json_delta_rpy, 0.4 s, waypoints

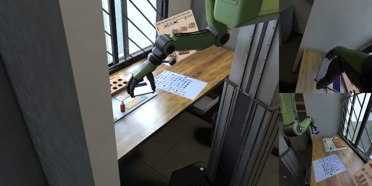R 328 -200 959, 1 0 -100, 99 -12 1, 82, tips 15 -4 125, 24 93 126, 6 93 126, -10 43 55. Base. Camera 695 594 1552, -34 -75 -57, -91 42 -2

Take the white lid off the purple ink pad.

{"arm": {"position": {"x": -0.1, "y": -0.5, "z": -102.9}, "rotation": {"roll": -0.1, "pitch": 0.0, "yaw": 0.0}, "grip": 0.70, "thumb": {"thumb_x": 1.0, "thumb_y": 35.9, "thumb_z": 0.0}, "index": {"index_x": -1.6, "index_y": -19.6, "index_z": -0.3}, "middle": {"middle_x": -0.1, "middle_y": -18.2, "middle_z": -1.5}, "ring": {"ring_x": 0.0, "ring_y": -0.8, "ring_z": 0.5}}}
